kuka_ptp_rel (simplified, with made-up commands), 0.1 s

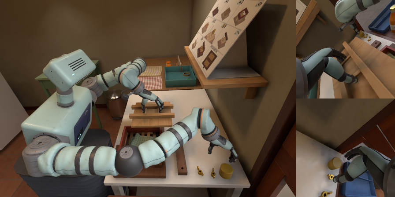R joints 106 32 -68 49 84 -94 91, 763 -126 891, -2 0 -100, 93 -38 -2, 66, tips 12 0 104, 17 78 105, 3 79 105. L joints 116 49 -59 119 123 -131 138, 486 36 1005, 0 1 -100, -100 0 0, 62, tips 13 -3 105, 18 -77 106, 3 -78 106. Torso joints 118. Base. Camera 541 -542 1455, -10 83 -55, 99 6 -8

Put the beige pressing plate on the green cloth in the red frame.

R: PTP_REL {A1 0.50, A2 -2.74, A3 0.17, A4 -6.63, A5 -0.85, A6 2.90, A7 -4.16}
R: GRIP(65.8)
L: PTP_REL {A1 0.48, A2 -1.49, A3 -1.19, A4 0.08, A5 -0.58, A6 0.34, A7 1.53}
L: GRIP(47.3)
